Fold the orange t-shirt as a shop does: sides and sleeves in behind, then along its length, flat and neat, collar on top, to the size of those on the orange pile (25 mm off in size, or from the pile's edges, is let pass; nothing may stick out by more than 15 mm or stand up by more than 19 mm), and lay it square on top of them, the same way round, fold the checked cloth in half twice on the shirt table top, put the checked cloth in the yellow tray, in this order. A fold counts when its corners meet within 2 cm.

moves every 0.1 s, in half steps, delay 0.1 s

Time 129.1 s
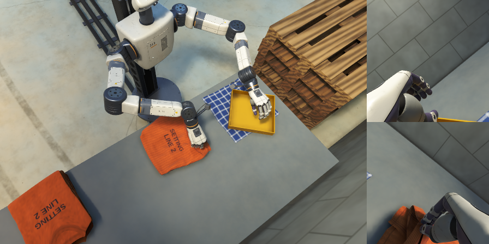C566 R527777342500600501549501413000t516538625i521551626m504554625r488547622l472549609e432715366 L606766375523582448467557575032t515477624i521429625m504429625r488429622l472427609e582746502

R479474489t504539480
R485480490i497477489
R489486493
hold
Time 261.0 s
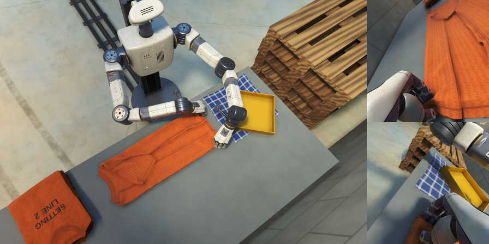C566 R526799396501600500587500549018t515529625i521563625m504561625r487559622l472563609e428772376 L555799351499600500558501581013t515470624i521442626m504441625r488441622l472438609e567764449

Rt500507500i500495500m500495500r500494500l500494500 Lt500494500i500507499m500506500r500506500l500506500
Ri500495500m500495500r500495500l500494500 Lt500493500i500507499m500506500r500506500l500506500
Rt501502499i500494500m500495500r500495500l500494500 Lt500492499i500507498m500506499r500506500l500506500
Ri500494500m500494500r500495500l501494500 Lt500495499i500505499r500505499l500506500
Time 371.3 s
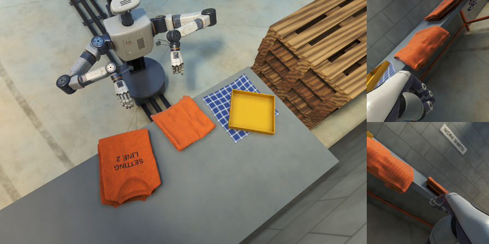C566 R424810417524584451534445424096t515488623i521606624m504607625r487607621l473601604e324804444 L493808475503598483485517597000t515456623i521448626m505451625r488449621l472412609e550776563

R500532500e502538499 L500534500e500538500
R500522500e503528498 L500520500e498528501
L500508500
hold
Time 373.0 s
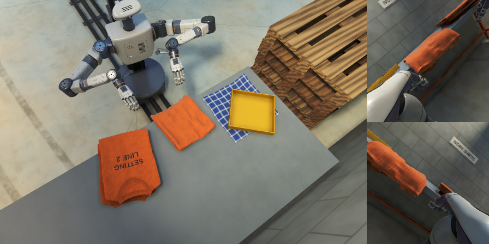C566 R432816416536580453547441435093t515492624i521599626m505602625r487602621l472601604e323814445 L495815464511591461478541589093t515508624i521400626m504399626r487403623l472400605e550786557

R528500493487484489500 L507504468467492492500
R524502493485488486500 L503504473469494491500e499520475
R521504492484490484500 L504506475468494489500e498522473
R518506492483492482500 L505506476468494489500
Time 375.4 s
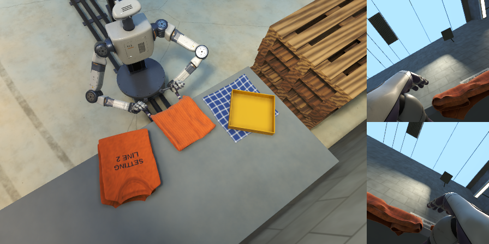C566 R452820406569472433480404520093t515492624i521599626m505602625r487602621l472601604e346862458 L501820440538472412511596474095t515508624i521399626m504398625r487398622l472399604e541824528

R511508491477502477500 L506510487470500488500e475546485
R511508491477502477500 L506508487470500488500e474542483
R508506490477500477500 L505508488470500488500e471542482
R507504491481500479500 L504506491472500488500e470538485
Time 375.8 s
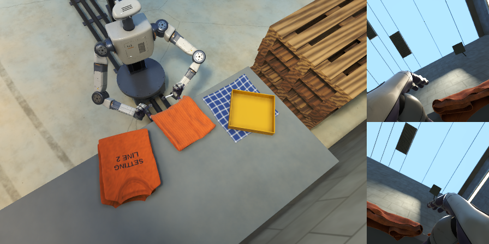C566 R454821404562450439465413535093t515492624i521599626m505602625r487602621l472601604e357863455 L502821437534450421520587454095t515508624i521399626m504398625r487398622l472399604e536833525

R506504494483500482500 L503504494478500490500e474534487
R506504494487500487500 L503502494484500493500
R504504495492500491500 L501502495488500495500e484520493
R502500496495500496500 L501502497
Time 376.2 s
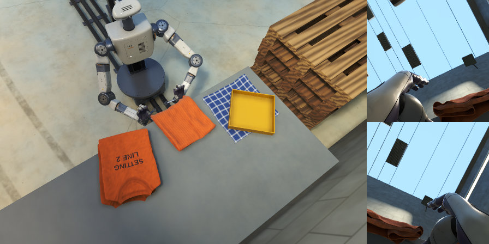C566 R455822403554435447454424545093t515492624i521599626m505602625r487602621l472601604e368862454 L503821436530435430526576441095t515508624i521399626m504398625r487398622l472399604e530840522

hold
hold
hold
R503496498 L502496496
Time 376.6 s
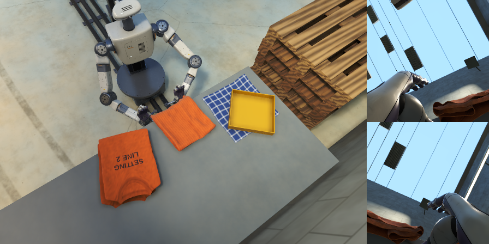C566 R455822403553433448452426547093t515492624i521599626m505602625r487602621l472601604e371861453 L503822436530433432526574439095t515508624i521399626m504398625r487398622l472399604e529842521

R506492494 L504492491e497506502
R511488491 L505488485e493508500
R515486486 L506486483e494506497
R520480483502500499500 L507482477
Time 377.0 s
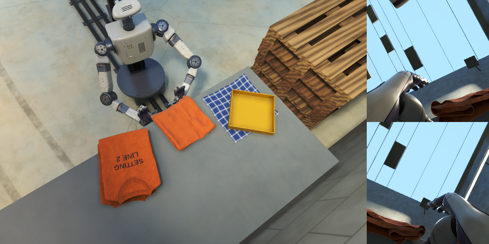C566 R456820401553433448452426547093t515492624i521599626m505602625r487602621l472601604e372860453 L504820434530433432526574439095t515508624i521399626m504398625r487398622l472399604e528843521

R522476482 L509478472
R523474480 L508476470
R523474480 L509476472
R523474480 L512474472
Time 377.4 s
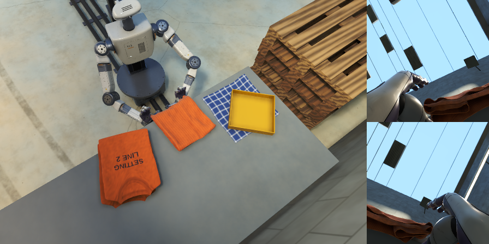C566 R461815397553433448452426547093t515492624i521599626m505602625r487602621l472601604e377858451 L505815428530433432526574438095t515508624i521399626m504398625r487398622l472399604e527841519

R521472481 L511472475
R516474484 L508474479
R513478487 L506478483
R510484489 L506482487
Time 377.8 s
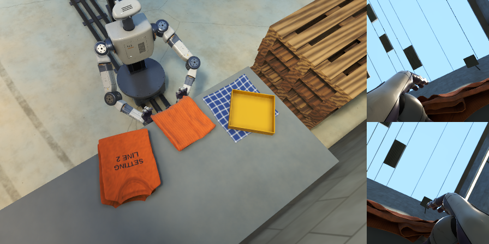C566 R465810394553433448452426547093t515492624i521599626m505602625r487602621l472601604e382854449 L507810423530433432526574439095t515508624i521399626m504398625r487398622l472399604e526839515

R508488493 L504490491
L501494495
L501498497
R500500500
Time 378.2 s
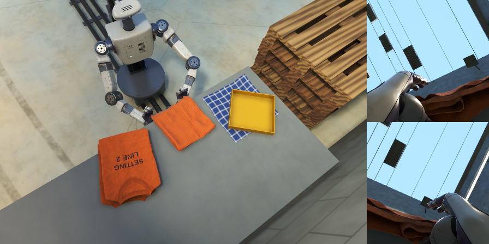C566 R466808393553433448452426546093t515492624i521599626m505602625r487602621l472601604e384852448 L508808422530433432526574439095t515508624i521399626m504398625r487398622l472399604e525838514

hold
hold
Lt499512496
Lt498516493
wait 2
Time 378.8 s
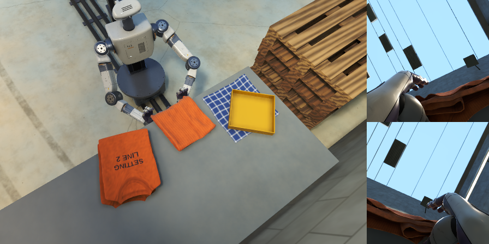C566 R466808393553433448452426547093t515492624i521599626m505602625r487602621l472601604e384852448 L508808421530433432526574439096t513520620i521399626m504398625r487398622l472399604e525838514

hold
Lt500501500
hold
hold
hold
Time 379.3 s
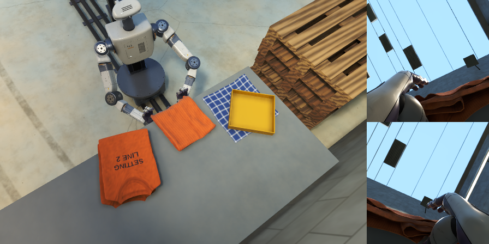C566 R466808393553433448452426547093t515492624i521599626m505602625r487602621l472601604e384852448 L508808421530433432526574439096t513525618i521399626m504398625r487398622l472399604e525838514

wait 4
L500506500
L500512500
L500516500
L502514496
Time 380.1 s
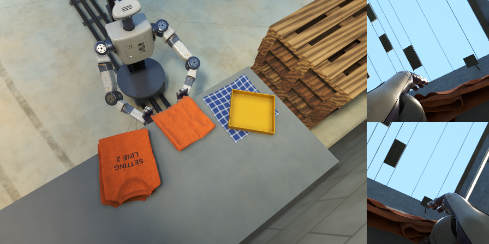C566 R466808393553433448452426547093t515492624i521599626m505602625r487602621l472601604e384852448 L508810422530433432526574439096t513525617i521399626m504398625r487398622l472399604e525838514

L504508491
L509504488
L507500491500498500500
hold
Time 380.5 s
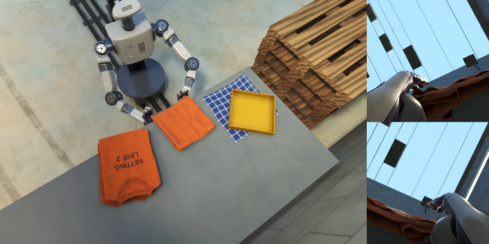C566 R466808393553433448452426547093t515492624i521599626m505602625r487602621l472601604e384852448 L509811420530433432527574439096t513525617i521399626m504398625r487398622l472399604e523839513

hold
L500500500
hold
Rt500510500i500495499m499494500r500494500l500496502 L500498500t502477507i500508500m500510500r500505500l500504502
Ri500493499l500495503 L498496501500502500500t502476507i500509500
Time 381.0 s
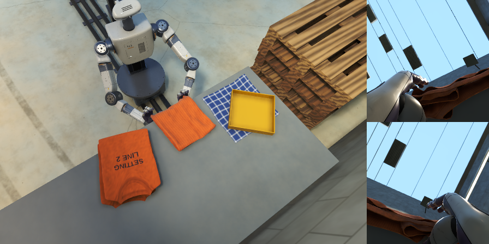C566 R466808393553433448452426547093t515492624i521599626m505602625r487602621l472601604e384852448 L510811420530433432527574439096t513525618i521399626m504398625r487398622l472399604e523839513

R499498498t500504500m500494500r500494500 L498492504i500508499m500505500r500505500
R499498498498500501500t500502499i500499499m500494500r500494500l500495502 L497490506t501488502i500501499m500503500r500505500l501504502
Rt500503500m500498500 L494490510t500500501r500508500l501506503
Rt500510500i500497500m500497500 L494492510t500491502i499504501m500505500r500508500
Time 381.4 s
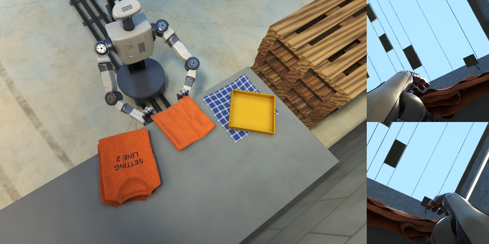C566 R466807393553433448452426547078t515500624i521592625m504594625r487594621l472595607e384852448 L509809421530433432526574439077t515499626i521408625m504407625r487405621l472404607e524838513

Rt500501500i500499500l501499501 L495494508t500503498i500501500m500501500r500501500l500501500
Rt500498500l501499501 L496496505
L498498501
Rl500501500 Lt500500499i500499500
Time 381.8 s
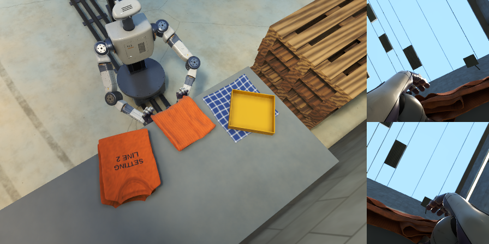C566 R466807393553433448452426547073t515503624i521591625m504592625r487592621l473593608e384852448 L508808422530433432526574439076t515500625i521409625m504409625r487408622l473410609e525838515

Lt500492501i500505500m500503500r500507500l499503500
Lt501480501i499511500m500507500
Lt500499500i500499500m500499500r500499500l499495498
Rt500503500i500496500m500496500r500496500l500498501 Lt500502499i500502500m500503500r500503500l499497499
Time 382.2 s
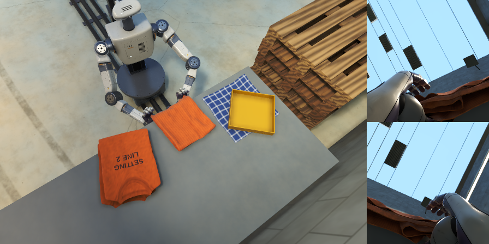C566 R466807393553433448452426547074t515502624i521591625m504592625r487592621l472594607e384852448 L508808422530433432526574439060t515489626i521416625m504413625r487414621l473415610e525838515

Rt500512500i500488500m500488500r500487500l500490502 Lt499496499i500504500m500510500r500505500l499506499
Ri500488500m500488500 Lt500492499i500511500r500512500
Rt500511500i500490500m500489500r500490500l500489501 Lt500490500i500504500m500505500r500505500l500506499
Rt500503500m500495500l500496500 Lt500496500i500504500m500503500r500505500
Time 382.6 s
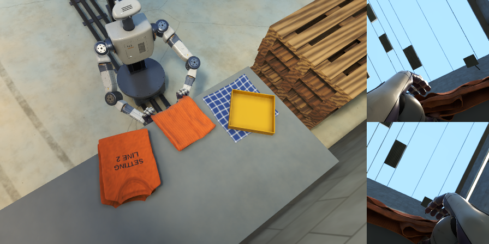C566 R466807393553433448452426547053t515512625i521580625m504581625r487581621l472584610e384852448 L508808422530433432526574439051t515487624i521420626m504421625r487420622l472421610e525838515

Rt500502500m500497500l500497500 Lt500499500r500507500l500504500
Rt500503500i500498500m500499500r500495500l500495500 Lt500493499i500506499m500504499
R500500500t500505500i500497500 Lt500498500i500502500m500501500l500504500
Rt500507499i500495499m500498500r500494500l500494500 Lt500499500r500497500l500497500
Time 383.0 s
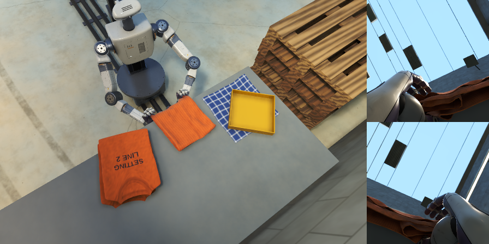C566 R466808393553433448452426547047t515514625i521576625m504577625r487576621l472578610e384852448 L508808422530433432526574439043t515482624i521424625m504424625r487427622l472424610e525838514

Rt500507499m500497500r500496500l500496500 Lt500503500i500498500
Rt500501500i500502500m500500501r500504500l500503500 Lt500502500i500499500
Rm500501500
Rt500498500
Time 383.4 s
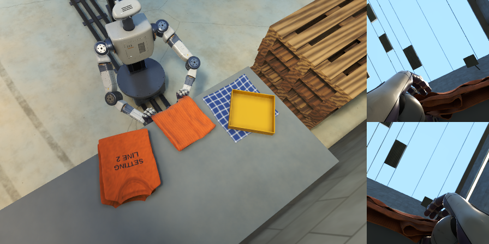C566 R466808393553433448452426547041t515518624i521574625m504576626r487574621l472576610e384852448 L508808422530433432526574439045t515483624i521423625m504423625r487423622l472421610e525838514

Rt500498500
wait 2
R502500499
Rt500504500i500495500m500495500r500495500l500497500 Lt500495500i500505500m500505500r500505500l500504500
R499500503t500505500
R498500504r500495500l500497500 Lt500495500i500505500m500505500r500505500
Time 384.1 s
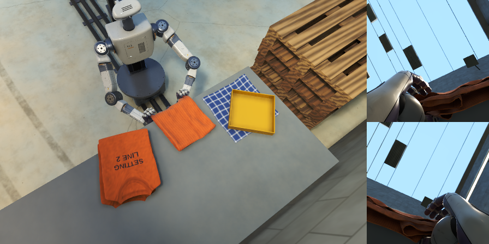C566 R466808393553433448453426547041t515518624i521574625m504575625r487575621l472577610e384852448 L508808422530433432526574439041t515481624i521425625m504425625r487425622l472423610e525838515

R498500504t500504500i500495500m500495500r500495500l500496500 Lt500496500i500505500m500505500r500505500l500504500
Rt500499500r500495500 Lt500496500i500505500m500505500r500505500l500504500
Ri500495500m500495500r500495500l500496500 Lt500496500i500505500m500505500r500505500l500504500
Ri500495500m500495500r500495500l500496500 Lt500496500i500505500m500505500r500505500l500505500
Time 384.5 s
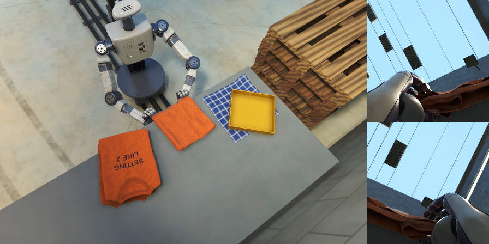C566 R466808393553433448453426547033t515520624i521568625m504569625r487569621l472573610e383852448 L508808422530433432526574439030t515476624i521432625m504432625r487432622l472428610e525838515

Ri500495500m500495500r500495500l500496500 Lt500496500i500505500m500505500r500505500l500505500
Ri500495500m500495500r500495500l500495500 Lt500496500i500505500m500505500r500505500l501506500
Ri500495500m500495500r500495500l500494500 Lt500496500i500505500m500505500r500505500l501506500
Ri500495500m500495500r500495500l501494500 Lt500495500i500506500m500505500r500505500l500506500
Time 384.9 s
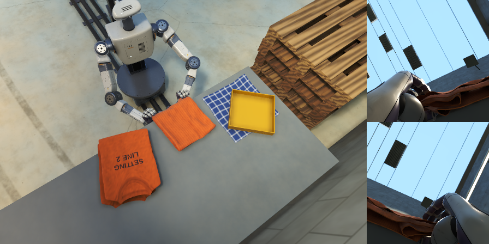C566 R466808393553433448452426547028t515519624i521562625m504563625r487563621l472568610e383852448 L508808422530433432526574439020t515472624i521437626m504437626r487437622l472434610e525838515

Ri500495500m500495500r500495500l501494500 Lt500495500i500506500m500505500r500506500l500506500
Ri500495500m500495500r500495500l500494500 Lt500495500i500506500m499506500r500506500l500506500
Ri500495500m500495500r500495500l500494500 Lt500495500i500506500m499506500r500506500l500506500
Ri500495500m500495500r500495500l500494499 Lt500495500i500507500m500506500r500506500l500506500
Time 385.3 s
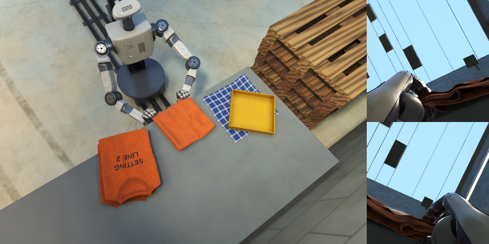C566 R466808393553433448452426547022t515519624i521557626m504557625r487557622l472560610e383852448 L508808422530433432526574439009t515468625i521443626m504443626r487444622l472441610e525838515

Ri500494500m500495500r500495500l500494499 Lt500494500i500508499m500507499r500506500l500506500
Ri500494500m500495500r500495500l500494500 Lt500492499i500509498m500508499r500506499l500506500
Ri500494499m500495500r500495500 Lt500493498i500506498m500504498r500505499l500505499
Rm500494500r500495500l500495500 Lt501484495i499510497m501506497
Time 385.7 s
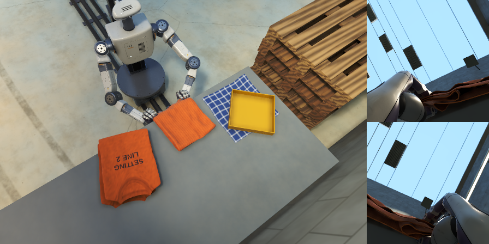C566 R466808393553433448452426547016t515519624i521550625m504551626r487551622l472553609e383852448 L508808422530433432527574439006t515468626i522447626m503447627r487450622l472449610e525838515

Rt500511499i500497499m500499499 Lt502476492i498514495m501508496
Rt501519497i500493498m500497498 L500500500t502473491i498516494m501509496
Rt501524495i499491496m500496497
Ri499490496m500494498 Lt502474490
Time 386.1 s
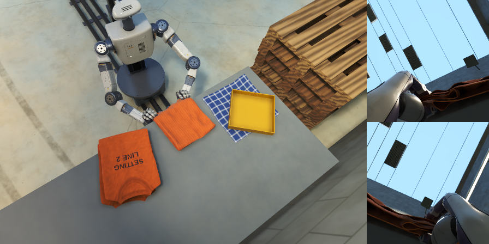C566 R466808393553433448452426547006t515527624i521548625m504549625r487547622l472549609e383852448 L508808422530433432527574439004t515466626i522448626m503447627r487451622l472451609e525838515

Rt502519495m501493497
Rt502520494i499490495m501493497 Lm501510495
Rt502522494m501493497
hold
hold
Rt502522493
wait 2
R500494500503500501500 L500492500503500501500
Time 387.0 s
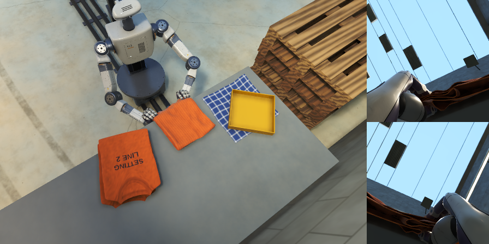C566 R466808393553433448452426547004t515528624i522546624m503548626r487547622l472549609e383852448 L508808422530433432527574439004t516466626i523448626m503447627r487451622l472451609e525838515

R498486501505500504500 L499484503505500501500
R498476504509502507500 L499472505509500504500
R498466504511502510500 L496464505513498506500
R497456502514502512500 L496454505517498509500
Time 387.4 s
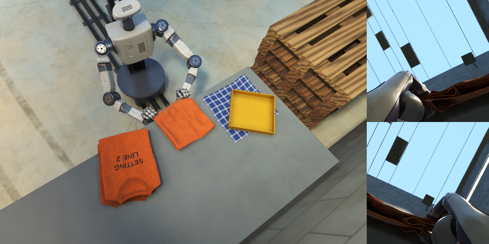C566 R466804394555437445455422544004t515528624i522546624m503548626r487547622l472549609e380853448 L508804422531437429525578442004t516466626i523448626m503448627r487451622l472451609e528837516

R497450502518502515500e458506499 L497450502521498511500e530474524
R499448503521500516500e462508502 L501446502523498512500
R500450500521500516500t502523493e470504501 L500450500523500512500
R501452497520502518500e478502502 L500452500523500515500
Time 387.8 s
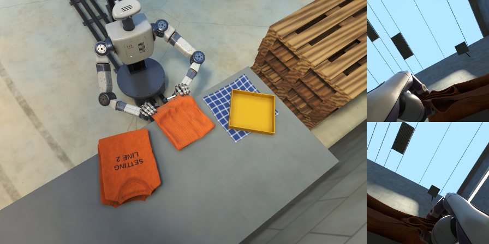C566 R465795393560451437464413533004t515528624i522546624m503548626r487547622l472549609e372854447 L508795423537451421519587455003t516467626i523448626m503448627r487452622l472451609e534832521

R501452497520502518500 L501452497523500515500
R501452497521500516500 L501452497523498512500i497515494
R501454497521500516500 L502452496523498512500t502473490
R501460497518500515500 L502458499521500511500
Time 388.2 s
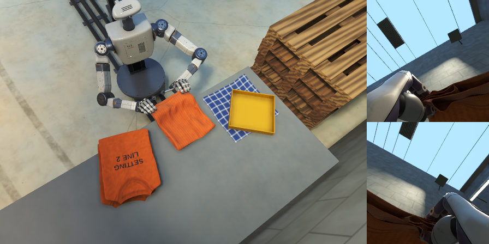C566 R466786392565469431475405520004t515528624i522546624m503548626r487547622l472549609e369854448 L508786422541468415511595470003t516467626i522448626m503448627r487452622l472451609e537828524

R502466499514500512500 L502466499515500510500
R502474499511500507500 L502476499511500507500
R500480500508500505500 L499482498509500504500
L500488500505500501500
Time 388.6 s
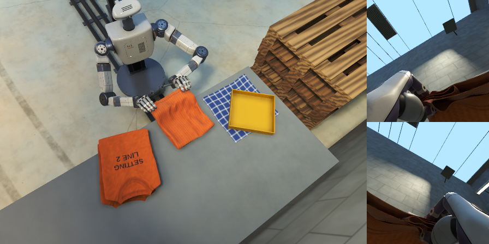C566 R466780392567481428483402511004t515528624i522545624m503548626r487547622l472549609e372856449 L508780421543480412504598480003t516467626i522449626m503448627r487452622l472451609e539824525

hold
hold
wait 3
L502500499
hold
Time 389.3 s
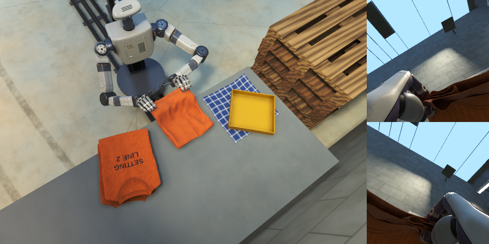C566 R466779392567482428484402510004t515527624i522545624m503548626r487547622l472549609e373856449 L508779421543482412504598482003t516467626i522449626m503449627r487452622l472451609e539823525

hold
hold
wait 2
R502496499504500502500 L500496500504500502500
R502492499508500505500 L500492500508500505500
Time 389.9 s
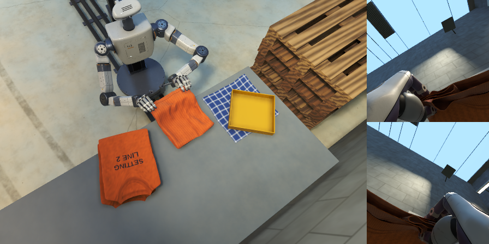C566 R466779392567482428484402510004t515527624i522545624m503548626r487547622l472549609e373856449 L508779421543482412504598482003t516467626i522449626m503449627r487452622l472451609e539823525

R500484500511500510500 L502488499512500509500e504482500
R500480500514500512500 L501484497515500510500
R502478496518500515500 L502478496519500512500
R504476495522500517500 L505474497525500515500
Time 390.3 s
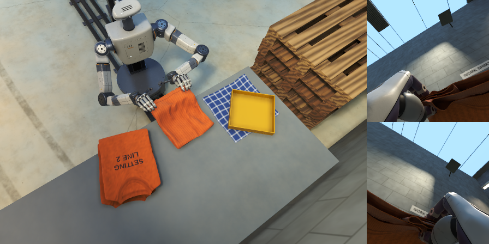C566 R467776392568493427490400501004t515527625i522545624m503548626r487547622l472549609e371853447 L509777420544492410498600491003t516467626i522449626m503449627r487452622l472451609e540821525

R504474495525500518500 L505472497526500517500
R502474496526498520500 L502472496525500515500
R504476495526498520500 L501474495525502515500e500460493
R503474494524500521500 L504474495528502516500e501454495
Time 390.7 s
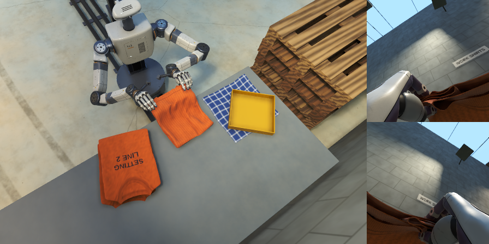C566 R468772390568513428503401485004t515527625i522545624m503547626r487547622l472549609e365837438 L510772419543513411487599508003t516467626i522449626m503449626r487452622l472451609e540815524

R504474495524500521500 L505474497528500516500e501454495
R504474495526498520500 L504474495525500515500e497456490
R503474494525498518500 L503474494525500515500
R503472494525500518500 L503472494525502515500
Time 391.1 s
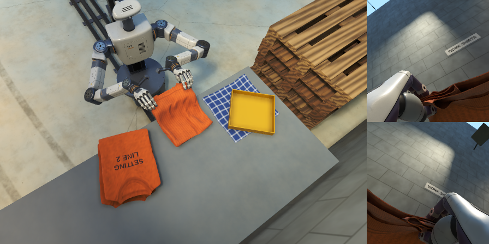C566 R468768389565534432517407469004t515527625i521545624m503547626r487547622l472549609e362821433 L510768418540534415476594526003t516467626i522449626m503449626r487452622l472451609e540806522

R504476495526500520500 L504476495528502516500
R506474494526500520500 L506474494528500516500
R504472495525498518500 L504472495525500515500
R504472495523498519500 L503472494525500515500
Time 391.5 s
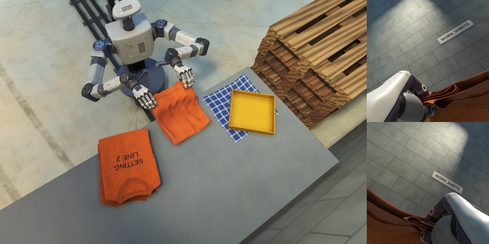C566 R469763388559554440529416453004t515527625i521544623m503547625r487547622l472549609e364806432 L511763417535554423467584543003t515467626i522449626m503449626r487452622l472451609e538798520

R505474492523500519500 L505474492526500517500
R505474492525500518500 L503476494525500515500e480454486
R504478495521498516500 L504478495522502513500
R503480498517498513500 L502480496519502512500
